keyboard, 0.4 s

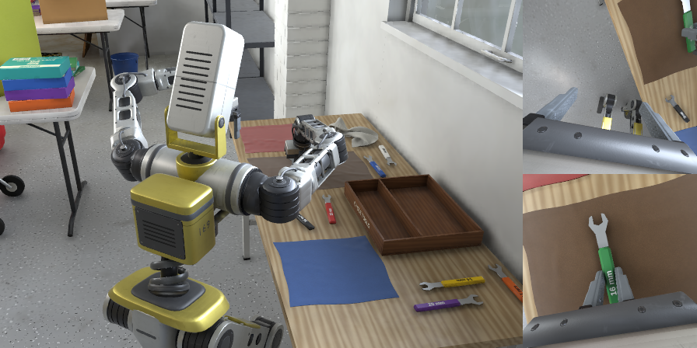R 130 842 1649, -6 94 33, 99 0 16, 20. L -136 669 1576, 0 100 0, 88 0 -47, 110. Base. Camera 866, 0 47 89, 100 0 0

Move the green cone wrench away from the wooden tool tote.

R> a1 f5 w3 x19
